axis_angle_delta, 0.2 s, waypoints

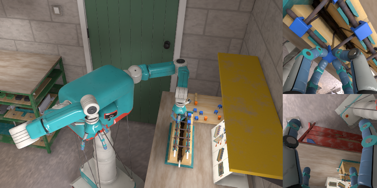R 322 -266 369, 0 1 -100, 0 100 1, 126, tips 0 -73 123, 72 0 123, 0 72 123, -72 0 123. L 407 305 154, 1 0 -100, 80 60 1, 17, tips 0 15 122, 15 0 123, 0 -15 123, -15 0 122. Base. Camera 1027 -716 1287, -53 58 -62, 73 69 1

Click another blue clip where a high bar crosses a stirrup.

right position: 0.0 0.0 0.0; ring: 0.0 0.0 0.0
left position: -0.1 0.4 1.5; rotation: 0.16 -0.01 -0.99 3.0; gripper: 0.2; thumb: 0.0 -1.2 -0.7; index: -1.8 0.0 -1.0; middle: 0.0 1.9 -1.1; ring: 1.8 0.0 -1.0
base: 0.0 0.0 0.0
